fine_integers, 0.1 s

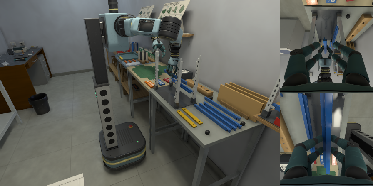R 389 -263 954, 0 0 -100, -100 0 0, 13, tips 18 -14 129, 19 15 130, -19 15 130, -19 -14 130. L 394 -50 1048, 0 -64 -77, 100 0 0, 32, tips 19 24 131, 19 -24 131, -19 -24 131, -19 23 131. Base. Camera -186 -1124 1350, 30 83 -47, 93 -35 -3
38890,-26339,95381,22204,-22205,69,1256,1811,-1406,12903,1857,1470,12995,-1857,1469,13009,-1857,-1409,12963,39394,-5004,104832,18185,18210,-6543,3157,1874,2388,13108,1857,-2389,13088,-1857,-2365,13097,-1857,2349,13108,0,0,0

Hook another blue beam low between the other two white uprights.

36481,-24681,90039,22262,-22239,7,0,1843,1747,10949,1857,-3066,9152,-1857,-3092,9160,-1857,3057,9266,39392,-4977,104826,18183,18205,-6555,3181,1878,2383,13111,1857,-2418,13087,-1857,-2361,13054,-1857,2368,13114,-6,-21,-2
